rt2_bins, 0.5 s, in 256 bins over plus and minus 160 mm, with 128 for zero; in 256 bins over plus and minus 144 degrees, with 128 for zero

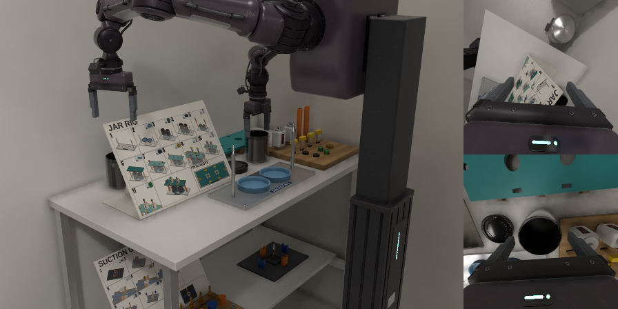R 518 -259 95, 0 0 -100, 0 -100 0, 110. L 527 391 288, 0 0 -100, 93 37 0, 110. Base. Camera -617 1229 653, 61 -72 -33, -76 -65 0

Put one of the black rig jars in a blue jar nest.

0 128 128 106 128 128 128 0 128 128 128 128 128 128 1 128 128 128
